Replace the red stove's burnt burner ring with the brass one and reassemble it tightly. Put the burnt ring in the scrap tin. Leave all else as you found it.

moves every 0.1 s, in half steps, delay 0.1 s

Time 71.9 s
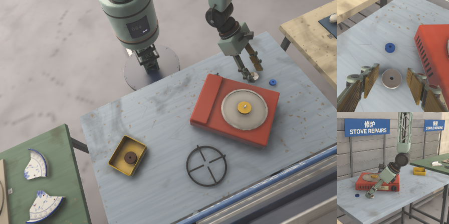C566 R571728392552577463442500419067e517545431

R500506500
R499500502
R500500500500500500467
hold
hold
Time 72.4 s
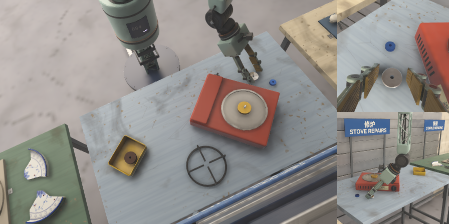C566 R571729392552577463442500419063e518546431

hold
hold
hold
hold
hold
R498470499500502500500
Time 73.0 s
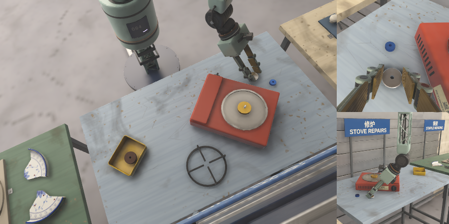C566 R571729392552577463442500419045e518546430

R496440492500506500500
R488416476500508500500
R483414454500510500500
R474424432500512500500
R468438417500512500500
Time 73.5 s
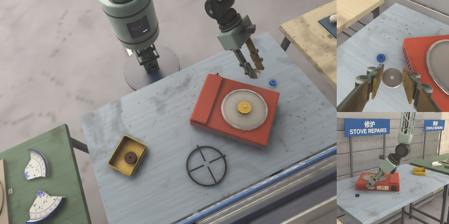C566 R567709383549577459436501424045e503529435

R463458406498512499500
R462466402497514500500
R462474402497514500500
R461480400496514499500
R460484401496512499500
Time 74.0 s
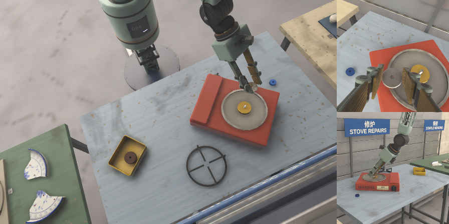C566 R556700357544577454428501431045e490525426

R465492408497512500500
R476504436
R487516467497506500500
R496514489
hold
